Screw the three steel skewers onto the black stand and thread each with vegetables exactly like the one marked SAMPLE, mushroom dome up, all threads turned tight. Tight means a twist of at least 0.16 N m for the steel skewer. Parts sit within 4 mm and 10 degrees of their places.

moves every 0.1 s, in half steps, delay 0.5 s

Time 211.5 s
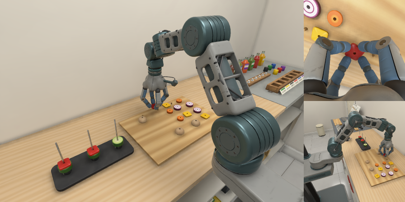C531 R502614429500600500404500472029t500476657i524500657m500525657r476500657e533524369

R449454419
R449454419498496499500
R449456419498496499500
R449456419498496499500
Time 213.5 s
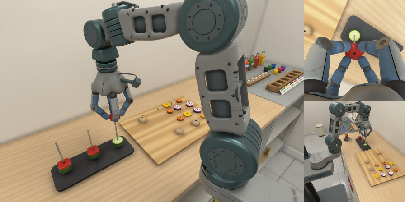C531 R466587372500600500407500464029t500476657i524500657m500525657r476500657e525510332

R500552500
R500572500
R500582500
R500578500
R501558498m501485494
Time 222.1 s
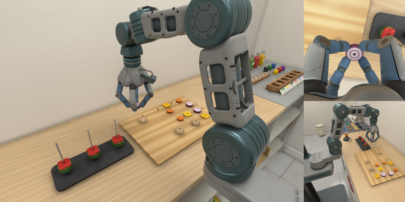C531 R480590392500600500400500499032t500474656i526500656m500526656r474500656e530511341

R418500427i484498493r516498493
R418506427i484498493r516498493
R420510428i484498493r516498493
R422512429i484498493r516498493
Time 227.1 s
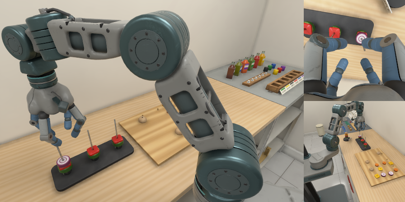C531 R434586349499600500400499500048t500467657i534500657m500534658r466500657e503517324

R592512564498506499500
R592516564500506500500e545492510
R592522562
R591526559501504498500
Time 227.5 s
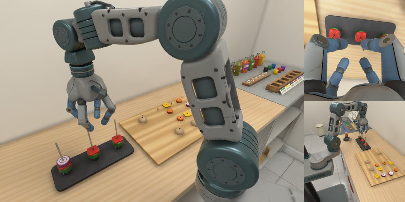C531 R454586362499600500400499505043t500468657i531500657m500530657r470500657e517511328

R590528561501506498500
R590530563501506498500
R590530561500506500500
R590530561500506500500
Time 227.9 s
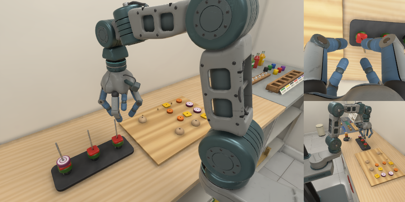C531 R474588376499600500400499509046t500467658i532500657m500532658r468500657e529509331

R590528561501506498500
R589528560501506498500
R589530560500506500500
R590530561500506500500
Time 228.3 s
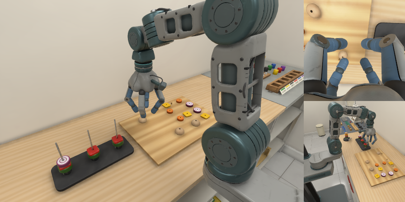C531 R494594389500600500401500512046t500467658i532500657m500532658r467500657e537508335

R590530561
R589530560503504499500
R590530563503506499500
R590530561500506500500
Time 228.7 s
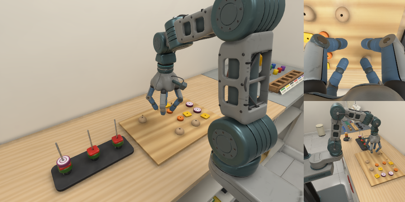C531 R513601403500600500401500516046t500467658i532500657m500532658r467500657e544509343

R585528559502506501500
R579526552502506501500
R558518539
R538512525
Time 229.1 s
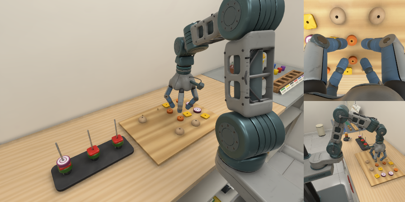C531 R533607416500600500402500520046t500467658i532500657m500532658r467500657e551511354

R517506513
hold
hold
hold
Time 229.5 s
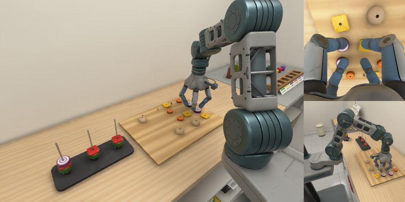C531 R551614428500600500403500524046t500467658i532500657m500532658r467500657e559515365

hold
R498512499
R498526499
R500532500
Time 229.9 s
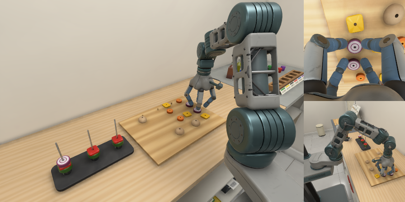C531 R556615432499600500403500524046t500467658i532500657m500532658r467500657e561517368

R501530498
R501526498
R500518500
R500510500
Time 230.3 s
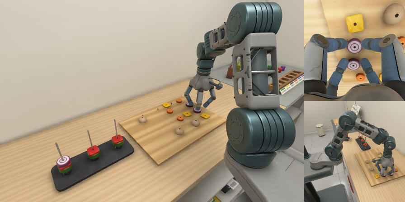C531 R556616432500600500403500524046t500467658i532500657m500532658r467500657e561517368

Rt500510500i490500500m500495500r510500500
hold
Rt500505500i495500500m500495500r505500500
R498510499500500500500t500501500m500499500
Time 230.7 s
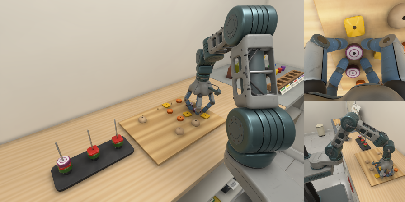C531 R556623432500600500403500524046t500467658i532500657m500532658r467500657e561518371

Rt500505498i492500497m500492497r508500497
R498510499t500510496i485500494m500485494r515500494
Rt500513494i480500491m500481491r520500491
Rm500482492
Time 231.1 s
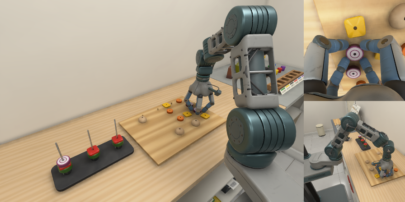C531 R556623432500600500403500525038t500473658i527500658m500530658r473500658e561518371

R498504499t500511495i482500492
R498496499
R498482499
R500464500
R500460500
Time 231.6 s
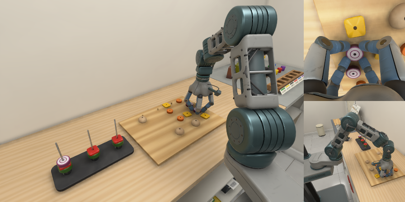C531 R556623432500600500403500525034t500475657i526500657m500528657r474500657e561518371

R500468500
R500480500
hold
hold
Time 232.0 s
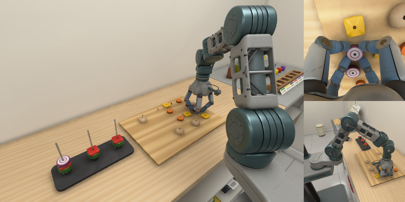C531 R556621432500600500403500525033t500475657i526500657m500528657r475500657e561518370

hold
R489496494
R474490484
R449482466
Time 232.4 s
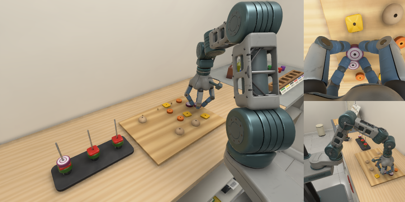C531 R556615432500600500403500525033t500475657i526500657m500528657r475500657e561516367

R430476453
R418472444
R415472441
R413472440
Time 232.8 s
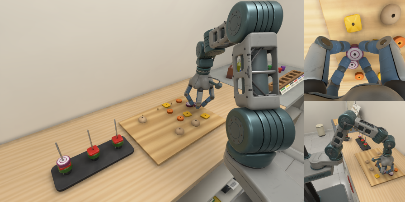C531 R554614431500600500403500525033t500475657i526500657m500528657r475500657e561516367

R411472440
R411470440
R411470442
R411472440
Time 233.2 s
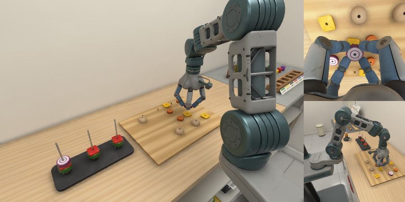C531 R539609420500600501403500525033t500475657i526500657m500528657r475500657e554512358

R413472440
R413470440
R411470442
R411470442
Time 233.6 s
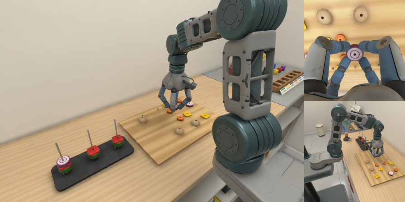C531 R520602407500600501403500525033t500475657i526500657m500528657r475500657e547509347

R411472440
R413472442
R413472442
R411474440
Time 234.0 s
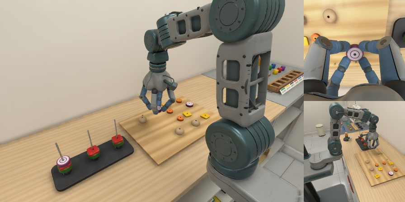C531 R501596394500600501403500525033t500475657i526500657m500528657r475500657e541508339

R411478440
R410486439
R409496441
R413504442
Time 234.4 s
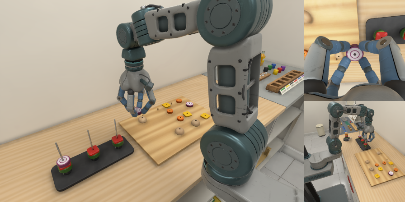C531 R482590382500600501403500525033t500475657i526500657m500528657r475500657e533508333

R422508446
R444506460
R464504476
R484502490
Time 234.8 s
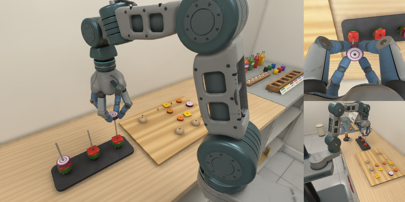C531 R463586369500600500403500525033t500475657i526500657m500528657r475500657e524510329

R494502498
hold
hold
R502506501
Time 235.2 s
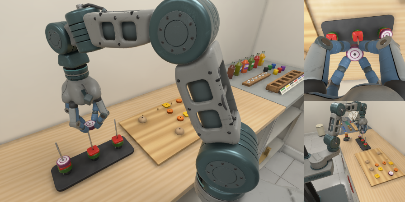C531 R448587358501600500403501525033t500475657i526500657m500528657r475500657e512513327

R502514501
R502522501
R500530500
R500548500
R500566500
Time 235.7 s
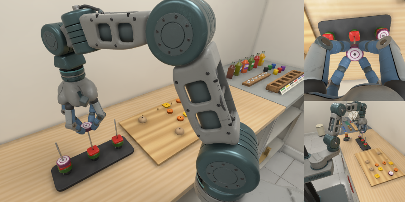C531 R446587358500600500403500525033t500475657i526500657m500528657r475500657e511514326

R500576500
R500572500
R502552501
R502532501t500508497i486500494m500487495r514500494
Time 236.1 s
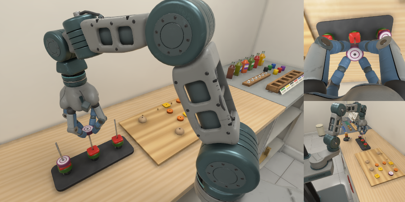C531 R447592358500600500403500525033t500475657i526500657m500528657r475500657e511514327

R502516501t500503499i495500498m500495498r505500498
Rt500499500i501500500m500501500r499500500
Rt500497500i503500500m500503500r497500500
Rt500495500i505500500m500505500r495500500
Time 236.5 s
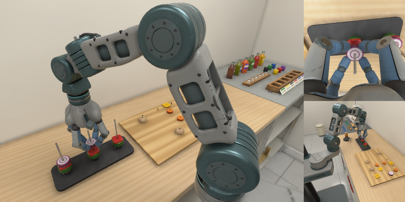C531 R447607358500600500403500525033t500475657i526500657m500528657r475500657e507516328

Rt500493500i507500500m500507500r493500500
Rm500505500
Ri503500500m500501500
hold
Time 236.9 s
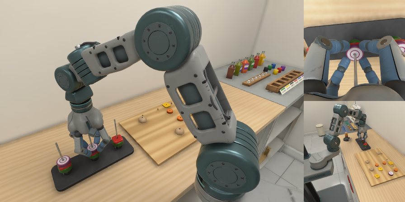C531 R447612358500600500403500525037t500474657i527500657m500529657r473500657e506517329

hold
R500484500
R500464500
R500434500
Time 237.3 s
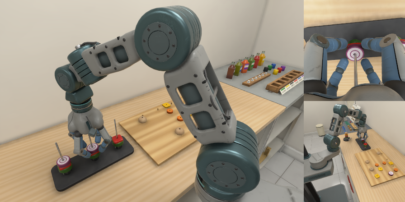C531 R447612358500600500403500525050t500466657i534500657m500535657r466500657e506517329

R500412500e517488483
R503408503
R512420509
R537446533
R563470555r501500500
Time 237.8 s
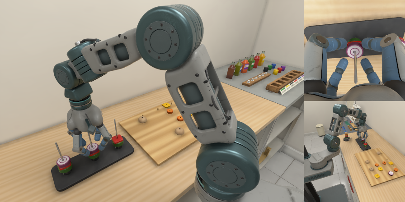C531 R447608358500600500403500525049t500466657i534500657m500534657r466500657e507516328

R579490568498498499500t500503499i494500498m500494498r506500498
R586502572498496499500t500499500i499500500m500500501r501500500
R586510574t500504499i493500498m500493498r507500498
R586516574501498498500t500499501i502500501m500502501r498500501
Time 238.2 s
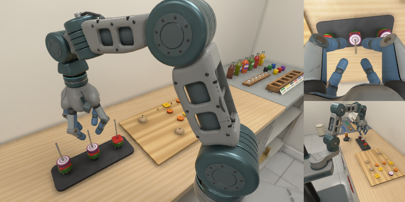C531 R448590358499600500403499524049t500466657i534500657m500534657r466500657e512513326

R586522572501498498500t500503500i496500499m500495499r505500499
R584526572500498500500t500499501i503500501m500503501r496500501
R584528573500498500500i503500501r497500501
R584530574
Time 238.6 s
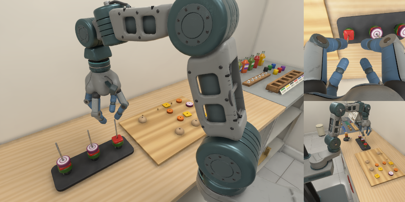C531 R463586372500600500403500523045t500467657i531500656m500531656r469500657e522511330

R584530572501498498500t500499500
R584530572501496498500
R584530572
R584530572502498501500
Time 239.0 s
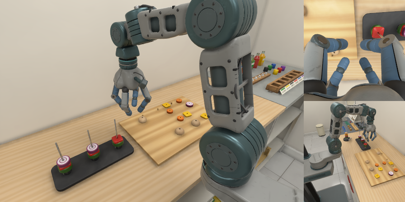C531 R482591388500600500402500522042t500469657i530500656m500529657r471500656e530510337

R584530572
R582530573500498500500
R582530573500498500500
R584530572502498501500
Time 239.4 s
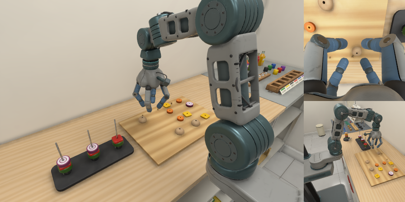C531 R500597403500600499402500519046t500467657i533500657m500532657r467500658e537511346

R584530572502498501500
R583530571
R579530570501498498500
R575526564503498499500
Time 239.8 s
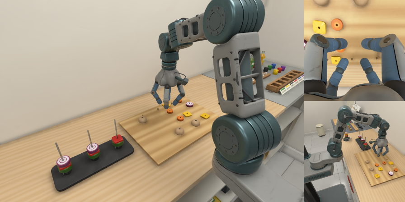C531 R518604419500600499402500518046t500467657i533500657m500532657r467500658e543514357

R556520546502498501500
R536512530
R514506514
hold
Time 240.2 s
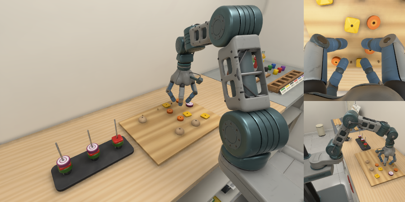C531 R536611435500600499401500516046t500467657i533500657m500532657r467500658e551519370

hold
hold
R500512500
R500526500
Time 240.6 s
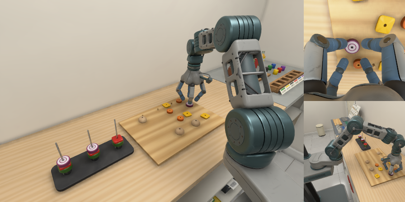C531 R548615445499600499401500515046t500467657i533500657m500532657r467500658e557525378

R500532500
R500530500
R500524500
R500520500
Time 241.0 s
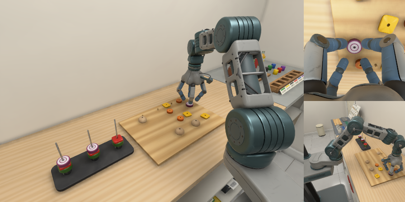C531 R549615446500600500401500515046t500467657i533500657m500532657r467500658e558525379

R500510500
Rt500510500i490500500m500490500r510500500
Rt500504499i494500498m500494498r507500498
Rt500509497i486500495m500486495r514500495
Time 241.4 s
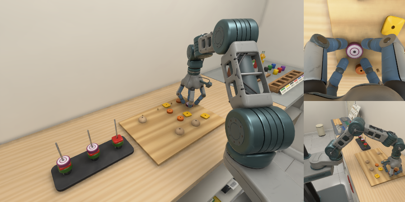C531 R549621446500600500401500515046t500467657i533500657m500532657r467500658e557527380

Rt500511495i482500492m500482492r518500492
R498504499500500500500m500484493r516500493
R498496499i484500494r515500494
R500482500t500509497
